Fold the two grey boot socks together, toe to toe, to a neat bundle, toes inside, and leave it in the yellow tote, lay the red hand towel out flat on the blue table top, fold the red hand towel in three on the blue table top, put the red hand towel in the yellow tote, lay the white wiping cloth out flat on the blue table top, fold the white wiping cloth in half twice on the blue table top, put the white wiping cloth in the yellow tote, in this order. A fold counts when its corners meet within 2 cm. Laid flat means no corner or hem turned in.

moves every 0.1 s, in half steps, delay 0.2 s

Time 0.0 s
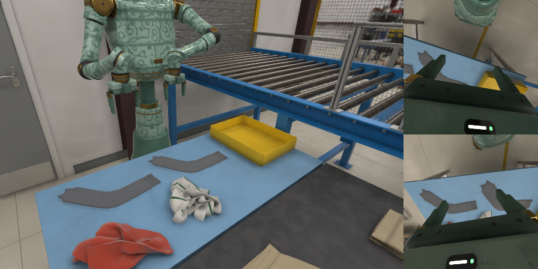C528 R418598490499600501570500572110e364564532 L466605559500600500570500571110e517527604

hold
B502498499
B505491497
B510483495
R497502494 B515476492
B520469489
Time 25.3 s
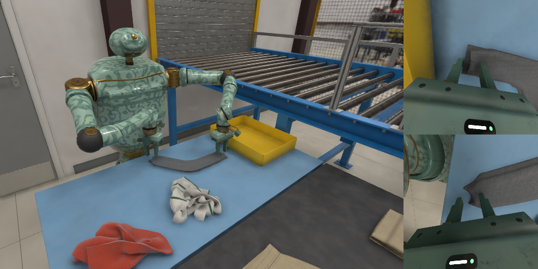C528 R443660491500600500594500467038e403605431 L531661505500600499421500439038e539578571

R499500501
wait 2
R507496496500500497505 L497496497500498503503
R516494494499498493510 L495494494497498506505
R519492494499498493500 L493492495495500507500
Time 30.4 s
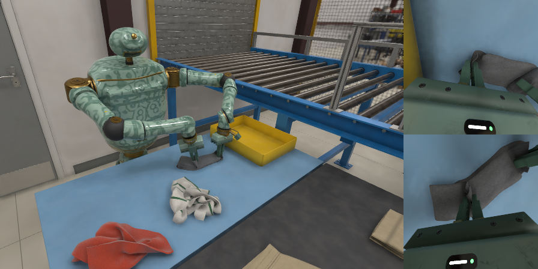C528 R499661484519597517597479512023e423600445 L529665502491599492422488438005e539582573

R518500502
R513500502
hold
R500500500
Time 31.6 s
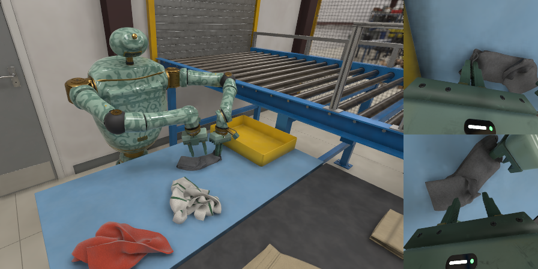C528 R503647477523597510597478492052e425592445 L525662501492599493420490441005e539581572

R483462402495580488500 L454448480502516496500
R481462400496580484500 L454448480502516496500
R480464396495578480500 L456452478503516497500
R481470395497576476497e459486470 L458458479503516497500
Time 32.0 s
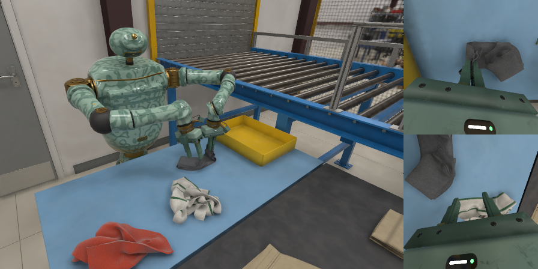C528 R499637455529595490574471439052e416587436 L515650496495600495413493452005e539576565

R480480390500574473497e457488471 L461472482501516499500
R479492386501568472500e456490473 L467486485501514499500
R478504382501562472500e456492476 L471500486501512499500
R478512382501558469495e458496479 L475510488500512497500
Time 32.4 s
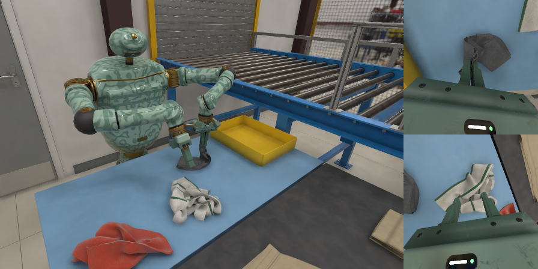C528 R494632430535589470522461410049e407584429 L506642491496600497407496463005e537570558

R479514383501556466500e460506483 L479516489500512497500
R479514383503554465497e465514486 L478518491501510499500
R478516385504550463500e468520489 L478518491501510499500
R478518385504548461500e473524492 L479518489501512499500
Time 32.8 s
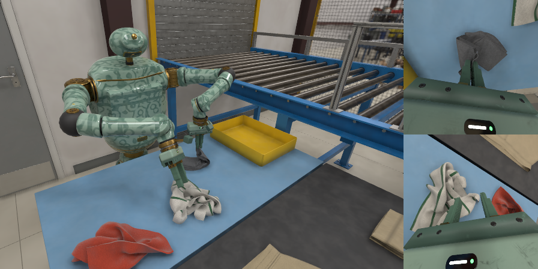C528 R489634403538581455471464411040e397584424 L501645488498600498404498471005e536570551

R479514383503548459500e480532496 L478518488501512499500
R480516385504546458495e489530500 L476518489500510497500
R481516395506540459500e494528503 L472522488500508497500
R485510410503532465500 L468528486501508499500
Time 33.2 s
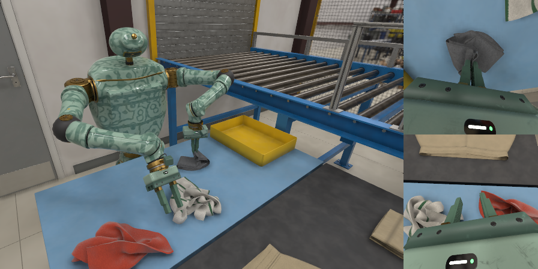C528 R484638377541571442432482429035e391589423 L496649486499600500402499479005e534572545

R489506447501520477500 L467534485
R496502484 L468536483
R501498499 L472530488
L478522491499502499524
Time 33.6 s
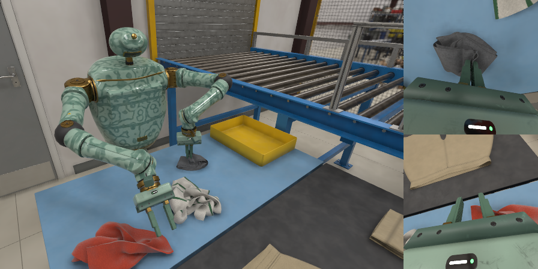C528 R481641361543563435417500445036e391595423 L489656482500600501401500483005e530576537

R500500503 L478512493
L476502495499500501526
L479496498
L483496499500500500500
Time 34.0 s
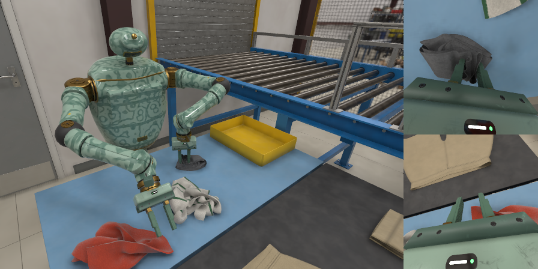C528 R481641361543563435417500445036e391595423 L484660480501600501401501484042e528579532

L489498500
hold
hold
hold
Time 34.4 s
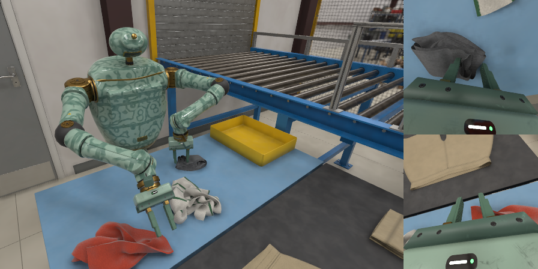C528 R481641361543563435417500445036e391595423 L481660480500600500401500484047e526580530

hold
L504466502500510500505
L513436505500526500521
L524448508500552500500
L534474510501572501516
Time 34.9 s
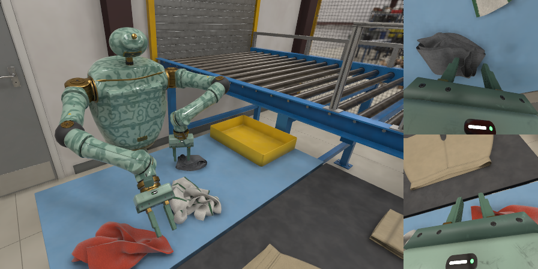C528 R481641361543563435417500445036e391595423 L482655480500600500401500490065e527578530

L538488511501580501500
L539494510500582500516
L538496511500584500500
L538496511500580500510
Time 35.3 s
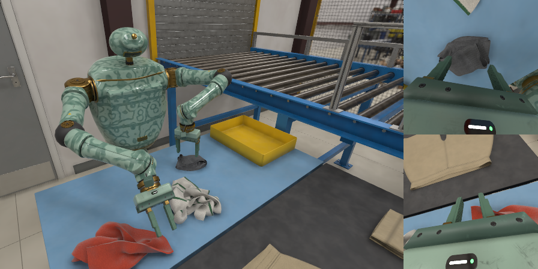C528 R481641361543563435417500445036e391595424 L489649482500600500410500543097e529570536

L532496508500570500500
L525498507503556500500
L514498503501532499500
L504498502
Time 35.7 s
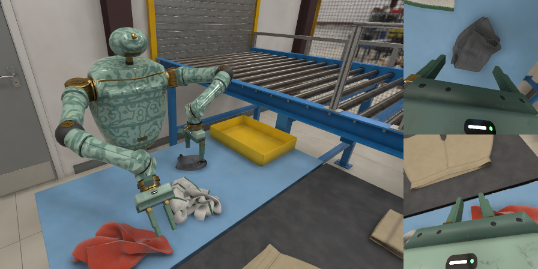C528 R481641361543563435417500445036e391595423 L497649484500600500448500585110e531566541

L499498501500500500500
hold
L500504500
L500532503
L498558504
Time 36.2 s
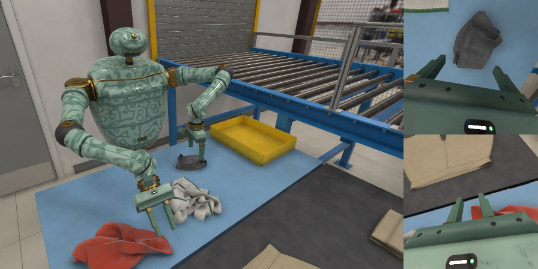C528 R481641361543563435417500445036e391595423 L498649484500600500456500590110e531566542

L497566503
L499562501
L500546500
L499530501
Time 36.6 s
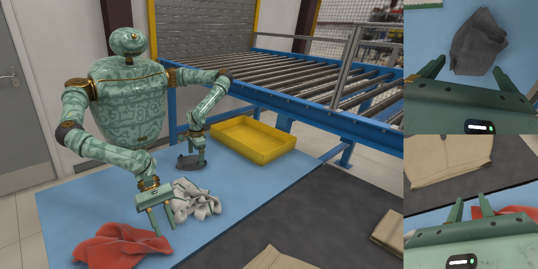C528 R481641361543563435417500445036e391595423 L498659484500600501455499590110e531572540

L499516501
L500512503500500500461
L500508503
L500504503
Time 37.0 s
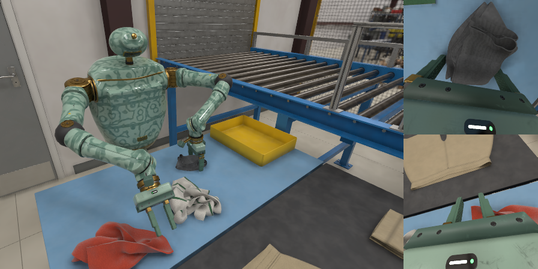C528 R481640361543563435417500445036e391595424 L498665484500600500455500590109e531576539

L500502500
L500500500500500500490
L500500500500500500490
L499502501500500500490
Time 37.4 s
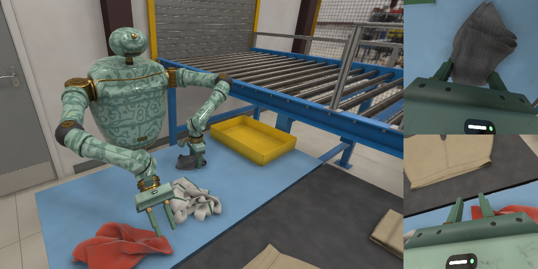C528 R481641361543563435417500445036e391595424 L498665484500600500456500590071e531576539

L499502501500500500490
L499502501500500500490
L499502501500500500490
L500502500500500500494
